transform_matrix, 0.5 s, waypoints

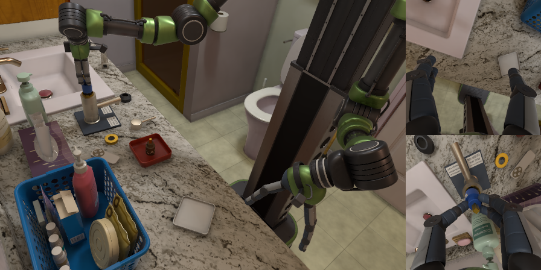R 619 -469 195, 2 5 -100, 38 92 5, 14, tips 0 -15 144, 12 17 147, -12 14 146. L 478 299 215, 34 0 -94, 24 -97 9, 126, tips 0 75 145, 12 -74 147, -12 -74 147. Base. Camera 885 431 776, -52 -53 -67, -78 61 13
right matrix: -0.924 0.382 0.018 0.619 0.382 0.923 0.051 -0.469 0.003 0.054 -0.999 0.195; gripper: 0.014; thumb: 0.000 -0.015 0.144; index: 0.012 0.017 0.147; middle: -0.012 0.014 0.146
left matrix: 0.907 0.243 0.344 0.478 0.259 -0.966 -0.002 0.299 0.332 0.091 -0.939 0.215; gripper: 0.126; thumb: 0.000 0.075 0.145; index: 0.012 -0.074 0.147; middle: -0.012 -0.074 0.147
base: 0.000 0.000 0.000

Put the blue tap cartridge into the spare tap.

right matrix: -0.922 0.385 0.022 0.620 0.386 0.919 0.086 -0.468 0.013 0.088 -0.996 0.183; gripper: 0.000; thumb: 0.000 -0.005 0.139; index: 0.012 0.005 0.142; middle: -0.012 0.007 0.143
left matrix: 0.909 0.234 0.345 0.478 0.250 -0.968 -0.002 0.300 0.333 0.088 -0.939 0.215
